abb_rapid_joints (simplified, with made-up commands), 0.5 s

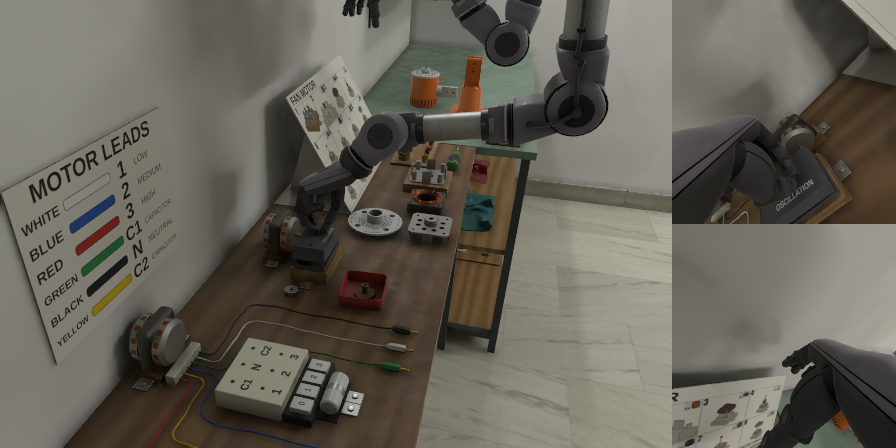R joints 8 -9 136 148 103 -157, 463 -202 391, 13 1 -99, 73 -67 9, 96, tips 15 -12 123, 26 105 124, 5 106 125, -16 106 122, -40 102 103. L joints -12 -2 92 -15 -40 3, 418 291 89, 6 18 -98, -100 0 -6, 8, tips 14 -34 124, 21 -57 126, 5 -58 125, -12 -43 56, -28 -40 51. Torso joints 644. Base. Camera 126 1180 619, 24 -84 -49, -96 -28 0
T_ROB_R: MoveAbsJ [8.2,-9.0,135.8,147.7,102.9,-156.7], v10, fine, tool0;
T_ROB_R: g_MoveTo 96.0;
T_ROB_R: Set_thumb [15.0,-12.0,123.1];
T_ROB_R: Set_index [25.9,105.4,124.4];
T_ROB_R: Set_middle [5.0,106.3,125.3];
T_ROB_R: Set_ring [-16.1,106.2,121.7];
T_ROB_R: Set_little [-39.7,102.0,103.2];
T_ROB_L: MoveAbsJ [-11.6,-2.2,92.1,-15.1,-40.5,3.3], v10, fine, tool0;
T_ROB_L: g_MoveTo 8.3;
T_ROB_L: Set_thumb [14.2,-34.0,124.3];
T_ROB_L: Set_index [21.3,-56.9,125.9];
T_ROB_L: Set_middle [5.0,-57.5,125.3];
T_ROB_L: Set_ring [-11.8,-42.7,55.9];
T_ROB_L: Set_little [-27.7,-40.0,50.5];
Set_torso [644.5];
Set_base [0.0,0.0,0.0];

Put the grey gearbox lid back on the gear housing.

T_ROB_L: MoveAbsJ [-11.3,-2.1,90.4,-15.5,-39.0,4.0], v20, fine, tool0;
T_ROB_L: g_MoveTo 0.0;
T_ROB_L: Set_thumb [16.2,-40.9,122.3];
T_ROB_L: Set_index [20.8,-52.4,124.8];
T_ROB_L: Set_middle [5.0,-54.5,124.3];
T_ROB_L: Set_ring [-11.6,-42.7,55.8];
T_ROB_L: Set_little [-27.3,-39.3,51.0];
